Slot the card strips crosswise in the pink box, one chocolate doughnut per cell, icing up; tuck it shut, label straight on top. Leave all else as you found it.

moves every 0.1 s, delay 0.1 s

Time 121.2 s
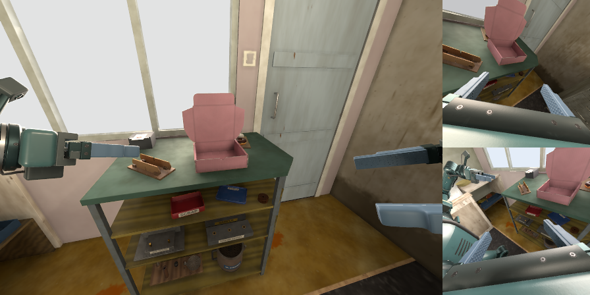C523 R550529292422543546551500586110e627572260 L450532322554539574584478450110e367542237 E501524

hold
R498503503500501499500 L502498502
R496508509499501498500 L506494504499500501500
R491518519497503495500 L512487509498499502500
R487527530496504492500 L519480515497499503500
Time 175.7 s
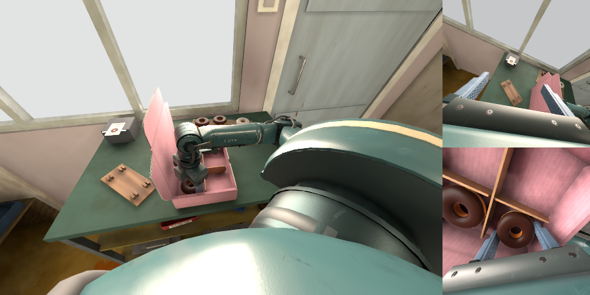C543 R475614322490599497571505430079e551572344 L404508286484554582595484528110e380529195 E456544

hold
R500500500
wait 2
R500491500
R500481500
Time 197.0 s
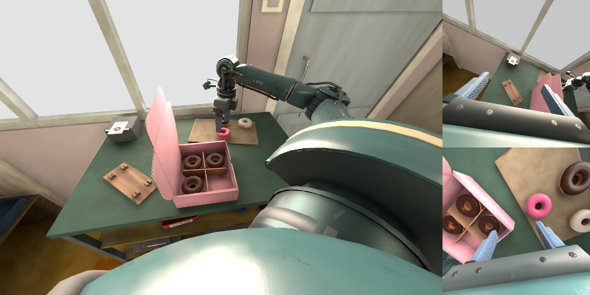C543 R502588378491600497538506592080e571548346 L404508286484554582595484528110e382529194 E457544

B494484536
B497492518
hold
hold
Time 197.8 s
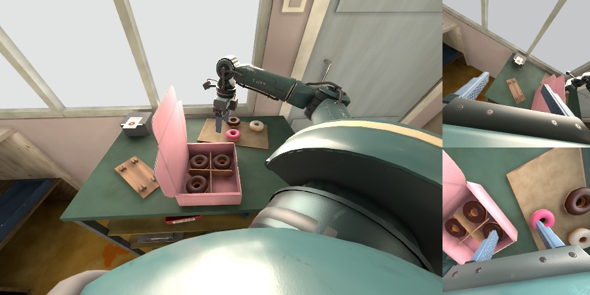C543 R502588378491600497538506592080e571548345 L404507286484554582595484528110e380529195 E456544

R500501516502498499500
R502502530503496499500
R504504541504494498500
R509506548503492497500
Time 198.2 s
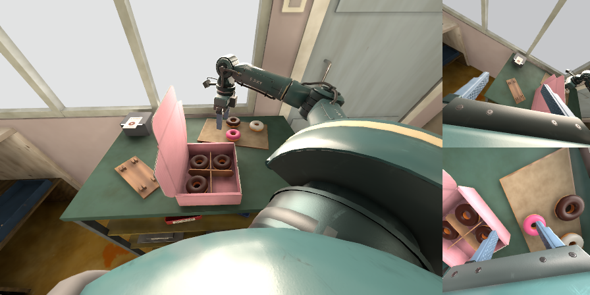C543 R503589389493600501533502594082e567549346 L404507286484554582595484528110e380529195 E456544

R512509548502491496500
R517512547501491496500
R520516545500491496500
R521518541500491497500
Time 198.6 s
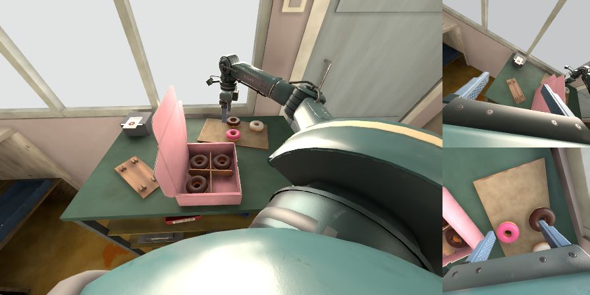C543 R510593408498600501521500598092e556550350 L404507286484554582595484528110e380529195 E456544

R520519537499490498500
R517516527499492499500
R511510517500495499500
R506505509
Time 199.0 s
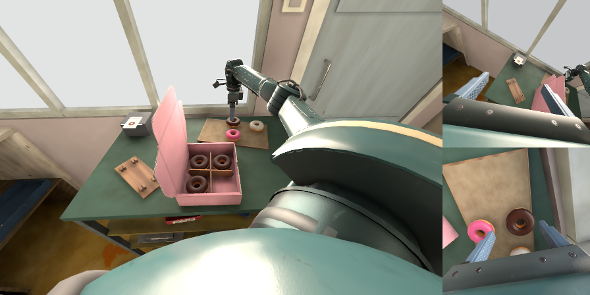C543 R516600419499600499511501599092e547549351 L404507286484555582595484528110e380529195 E456544

hold
hold
hold
hold
R501506500
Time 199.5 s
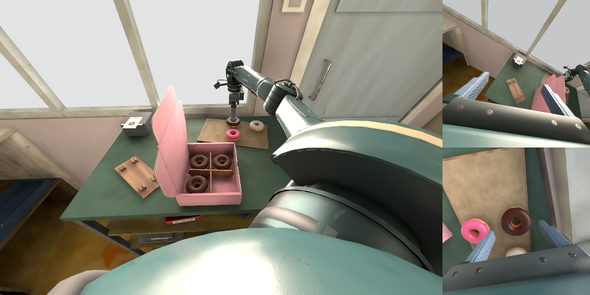C543 R517600421500600500510500600092e545549351 L404507286484554582595484528110e380529195 E456544

R502514500
R502524500
R501529500
R501526500
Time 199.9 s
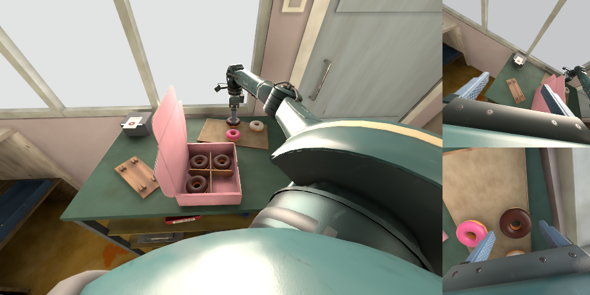C543 R517607421500600500510500600092e544552351 L404507286484554582595484528110e380529195 E456544

R500518500
R500509500
hold
R500501500
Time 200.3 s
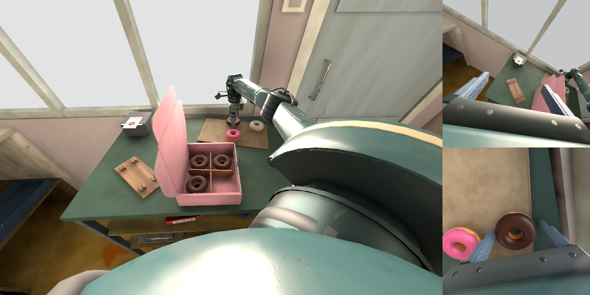C543 R518614421500600500510500600092e543554351 L404507286484554582595484528110e380529195 E456544

R500500500501500500487
R500500500
hold
hold
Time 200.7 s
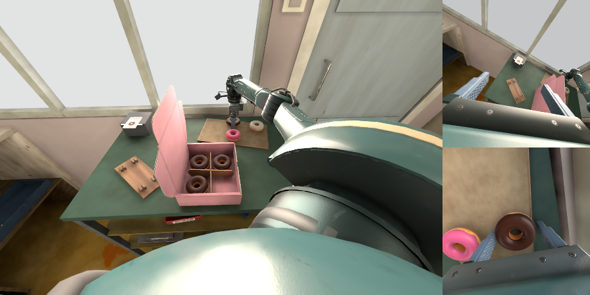C543 R517614421500600501510499600079e544554350 L404507286484554582595484528110e380529195 E456544

R500500500500500500486
hold
hold
hold
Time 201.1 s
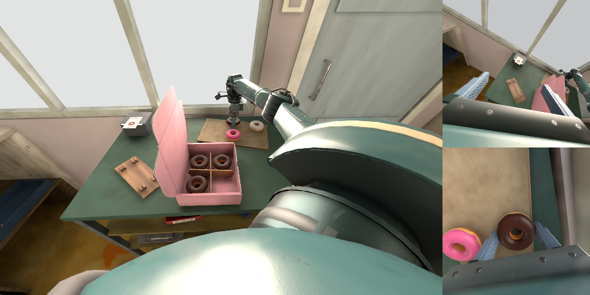C543 R517614421500600501510499600070e544554350 L404507286484554582595484528110e380529195 E456544

hold
hold
R500491500
R500482499
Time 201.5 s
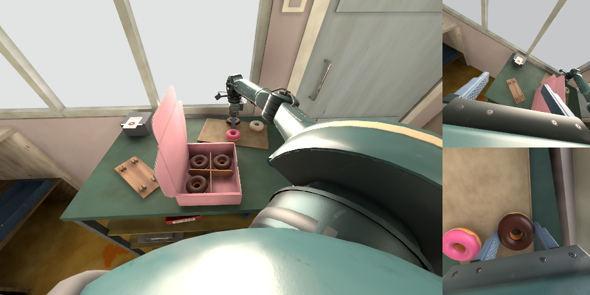C543 R517613421500600501510499600068e544554350 L404507286484555582595484528110e380529195 E456544

R499473495500498500500
R496471488500496500500
R492475476500493500500
R489482464501491499500
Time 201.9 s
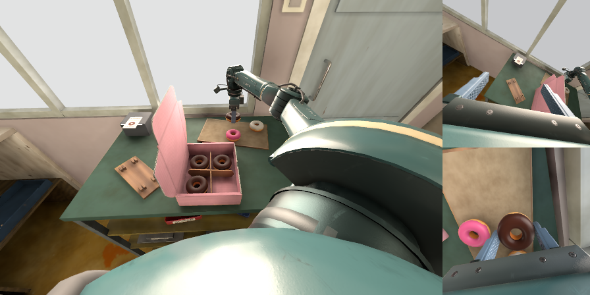C543 R516602416500600501504499600068e553551350 L404507286484554582595484528110e380529195 E456544

R488486454501488499500
R488486448500487499500
R488487445500486499500
R488488445500486500500
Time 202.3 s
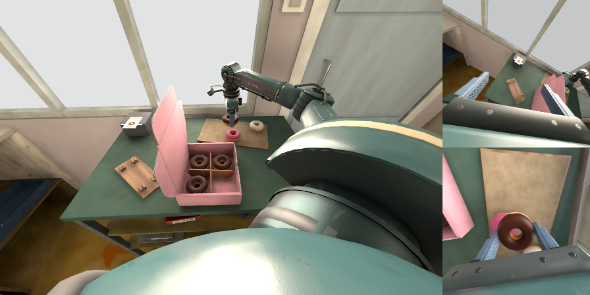C543 R511596395502600504486497599068e567550346 L404507286484554582595484528110e380529195 E456544

R489490444499487500500
R490492444499488500500
R491495443498487500500
R493497442498487500500
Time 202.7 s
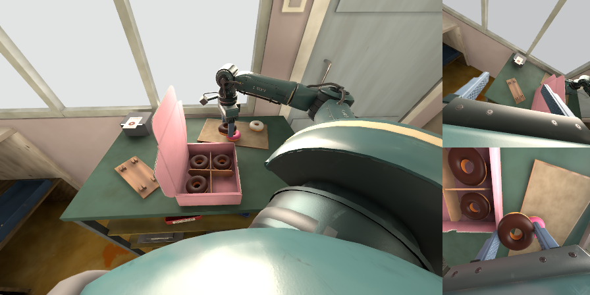C543 R507593372502600504468497595068e575548343 L404507286484555582595484528110e380529195 E456544

R494499442498488501500
R495501442498489501500
R496503443498489501500
R496505442498489501500
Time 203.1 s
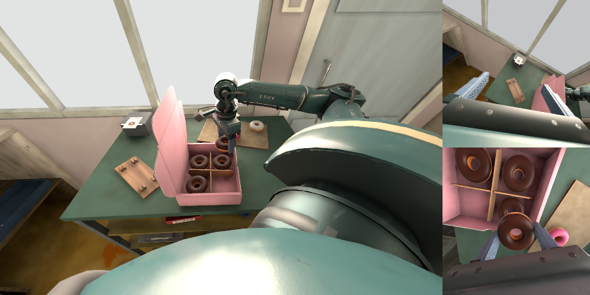C543 R505593348501600503453498588068e579547341 L404507286484554582595484528110e380529195 E456544

R497507443498489501500
R497508445498489501500
R498508456498491501500
R498506470499493500500
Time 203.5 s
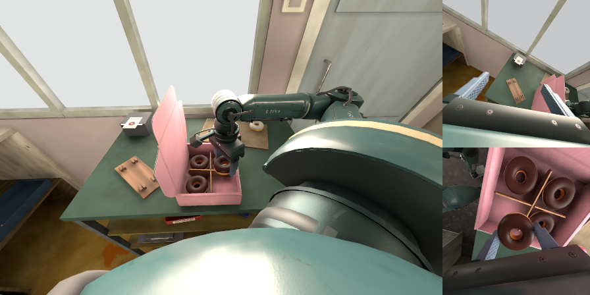C543 R504596326500600501440499580068e577549342 L404507286484554582595484528110e380529195 E456544

R499503484
R499501494499499500500
hold
hold
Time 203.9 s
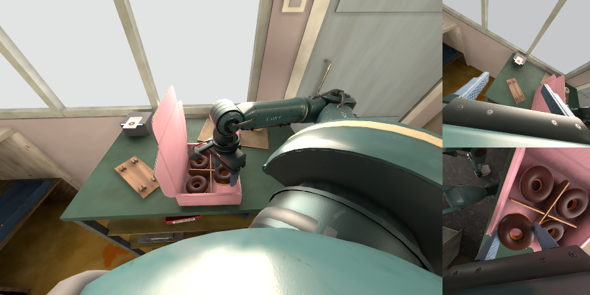C543 R504597322500600500437500578068e575550342 L404507286484554582595484528110e380529195 E456544

R499506501
R498513501500501500500
R498523501
R499529501500501500500
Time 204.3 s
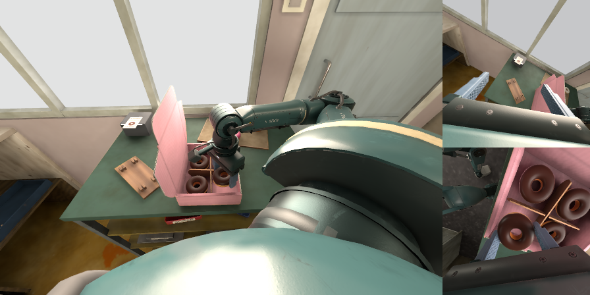C543 R503603323500600500438500579068e575552342 L404507286484554582595484528110e380529195 E456544

R500530500
R500526499
R500520499e500502500
R500513499500500500512
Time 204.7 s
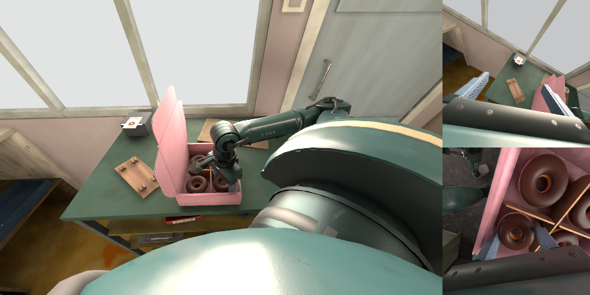C543 R503614322500600500438500579068e575555341 L404507286484555582595484528110e380529195 E456544

R500506500
R500502500
hold
hold
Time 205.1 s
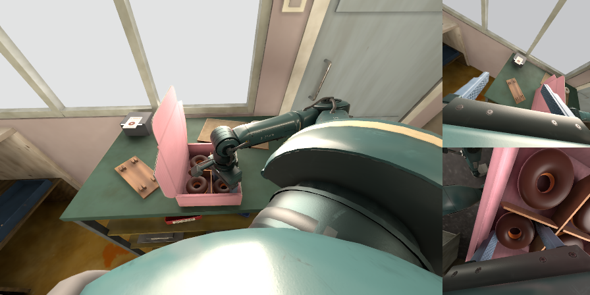C543 R503615323500600500439500579080e575555341 L404507286484554582595484528110e380529195 E456544

hold
R500491500 L499502502498501501500
R500481500 L497505504496503502500
R500468501 L495510507493507503500
R499460502 L493515509490509504500
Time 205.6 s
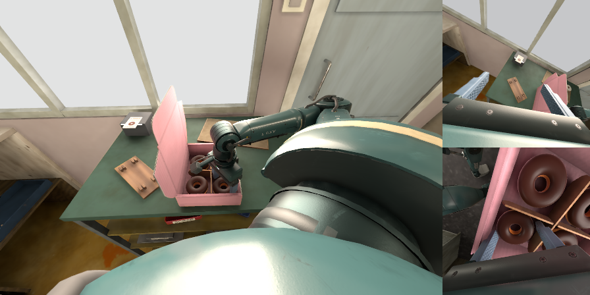C543 R503610322500600500439500579080e575554342 L403509287486557581596487526110e380529196 E456544

R493459507501499503500 L492517511489510505500
R485462513501497506500 L492518512488511505500
R475467521502496510500 L492517511488511505500
R468471527503495513500 L492516510489510505500
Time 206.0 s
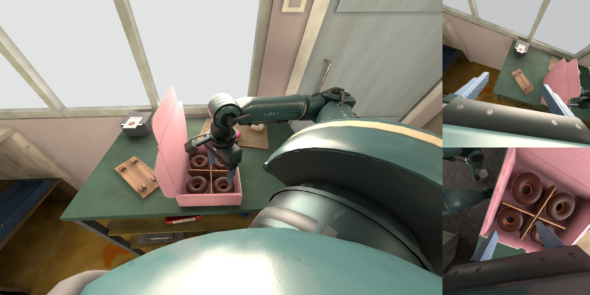C543 R498592327492600502436493577080e574549343 L399516292494571571599498510110e380529202 E456544

R472479523503495512500 L494512508491507504500
R481486516502496509500 L496507505494504502500
R490493508 L498503502498502501500
hold
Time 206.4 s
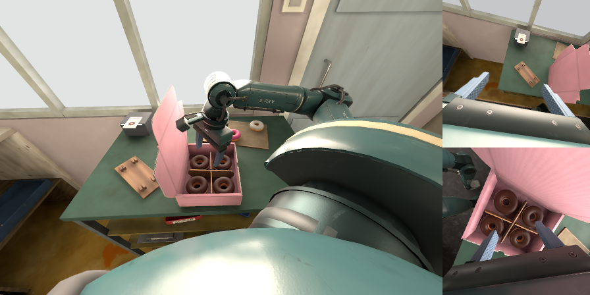C543 R489585335479598504434483573080e573548344 L397520294496577564600502503110e381528206 E456544

L500500500500500500500
hold
R501500500 L500500500
hold
